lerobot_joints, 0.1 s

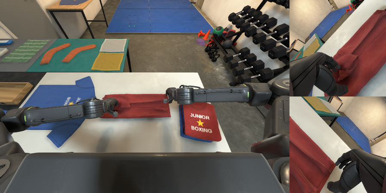R joints 81 52 -111 127 28 -66 89, 448 -152 102, 1 0 -100, 100 9 1, 43, tips 12 12 104, 18 67 105, 3 68 105, -11 68 102, -23 69 92. L joints 56 65 -90 138 22 -70 78, 381 180 91, -4 0 -100, -99 13 4, 43, tips 12 -12 105, 18 -67 105, 3 -67 105, -11 -68 102, -23 -69 92. Torso joints 765. Base. Head 0 57. Camera 123 0 622, 55 0 -84, 0 -100 0
{"right_j1.pos": 81.1, "right_j2.pos": 52.3, "right_j3.pos": -111.4, "right_j4.pos": 127.3, "right_j5.pos": 27.5, "right_j6.pos": -66.2, "right_j7.pos": 89.4, "right_grip.pos": 54, "right_thumb_x.pos": 12.3, "right_thumb_y.pos": 11.6, "right_thumb_z.pos": 104.1, "right_index_x.pos": 17.9, "right_index_y.pos": 67.3, "right_index_z.pos": 105.2, "right_middle_x.pos": 3.2, "right_middle_y.pos": 67.6, "right_middle_z.pos": 105.0, "right_ring_x.pos": -10.9, "right_ring_y.pos": 67.5, "right_ring_z.pos": 102.0, "right_little_x.pos": -23.4, "right_little_y.pos": 69.3, "right_little_z.pos": 91.8, "left_j1.pos": 55.6, "left_j2.pos": 64.6, "left_j3.pos": -90.3, "left_j4.pos": 137.9, "left_j5.pos": 22.2, "left_j6.pos": -70.2, "left_j7.pos": 78.0, "left_grip.pos": 54, "left_thumb_x.pos": 12.0, "left_thumb_y.pos": -11.5, "left_thumb_z.pos": 104.7, "left_index_x.pos": 17.9, "left_index_y.pos": -67.2, "left_index_z.pos": 105.3, "left_middle_x.pos": 3.0, "left_middle_y.pos": -67.4, "left_middle_z.pos": 105.5, "left_ring_x.pos": -10.7, "left_ring_y.pos": -67.8, "left_ring_z.pos": 102.2, "left_little_x.pos": -23.1, "left_little_y.pos": -69.5, "left_little_z.pos": 91.8, "t1.pos": 765.2, "forward.pos": 0.0, "left.pos": 0.0, "turn_left.pos": 0.0, "pan.pos": -0.1, "tilt.pos": 56.7}

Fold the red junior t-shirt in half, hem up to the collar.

{"right_j1.pos": 82.5, "right_j2.pos": 53.8, "right_j3.pos": -113.7, "right_j4.pos": 128.4, "right_j5.pos": 26.7, "right_j6.pos": -62.1, "right_j7.pos": 86.2, "right_grip.pos": 53, "right_thumb_x.pos": 12.3, "right_thumb_y.pos": 12.0, "right_thumb_z.pos": 104.1, "right_index_x.pos": 17.8, "right_index_y.pos": 67.0, "right_index_z.pos": 105.2, "right_middle_x.pos": 4.2, "right_middle_y.pos": 67.6, "right_middle_z.pos": 105.0, "right_ring_x.pos": -10.9, "right_ring_y.pos": 66.5, "right_ring_z.pos": 102.0, "right_little_x.pos": -23.3, "right_little_y.pos": 69.1, "right_little_z.pos": 91.7, "left_j1.pos": 58.5, "left_j2.pos": 61.9, "left_j3.pos": -90.7, "left_j4.pos": 135.0, "left_j5.pos": 25.1, "left_j6.pos": -66.2, "left_j7.pos": 71.5, "left_grip.pos": 53, "left_thumb_x.pos": 12.1, "left_thumb_y.pos": -12.1, "left_thumb_z.pos": 104.7, "left_index_x.pos": 17.9, "left_index_y.pos": -66.3, "left_index_z.pos": 105.3, "left_middle_x.pos": 3.0, "left_middle_y.pos": -66.4, "left_middle_z.pos": 105.5, "left_ring_x.pos": -10.7, "left_ring_y.pos": -66.8, "left_ring_z.pos": 102.2, "left_little_x.pos": -23.1, "left_little_y.pos": -68.6, "left_little_z.pos": 91.8, "t1.pos": 765.2, "forward.pos": -0.1, "left.pos": 0.0, "turn_left.pos": 0.0, "pan.pos": -0.1, "tilt.pos": 56.7}
